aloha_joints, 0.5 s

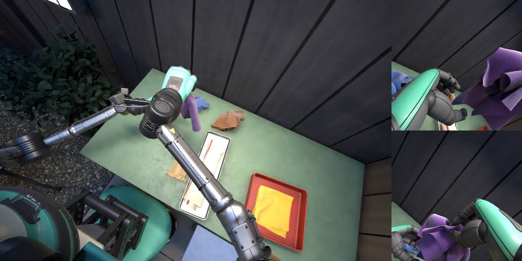R joints 102 61 -90 126 39 -60 69, 538 -123 1129, 46 9 -89, 87 18 46, 0, tips 16 37 124, 23 51 126, 5 52 127, -13 47 122, -28 49 109. L joints 31 12 -37 82 93 -21 22, 563 -108 973, -1 -100 -3, -100 1 0, 43, tips 14 -18 125, 21 -76 125, 4 -76 125, -13 -77 122, -27 -78 110. Torso joints 286. Base. Camera 238 -305 1560, 41 15 -90, 45 -89 5
[0.535, 0.205, -0.654, 1.428, 1.617, -0.361, 0.376, 0.45, 0.014, -0.018, 0.125, 0.021, -0.076, 0.125, 0.004, -0.076, 0.125, -0.013, -0.077, 0.122, -0.027, -0.078, 0.110, 1.788, 1.056, -1.565, 2.203, 0.683, -1.049, 1.207, 0.00, 0.016, 0.037, 0.124, 0.023, 0.051, 0.126, 0.005, 0.052, 0.127, -0.013, 0.047, 0.122, -0.028, 0.049, 0.109, 0.286, 0.000, 0.000, 0.000]

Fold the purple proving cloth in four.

[0.545, 0.187, -0.670, 1.417, 1.586, -0.346, 0.401, 0.45, 0.015, -0.017, 0.125, 0.021, -0.076, 0.125, 0.004, -0.076, 0.125, -0.013, -0.077, 0.122, -0.027, -0.078, 0.110, 1.789, 1.057, -1.564, 2.203, 0.685, -1.049, 1.206, 0.00, 0.018, 0.063, 0.113, 0.019, 0.034, 0.118, 0.005, 0.041, 0.121, -0.013, 0.047, 0.122, -0.028, 0.050, 0.109, 0.286, 0.000, 0.000, 0.000]
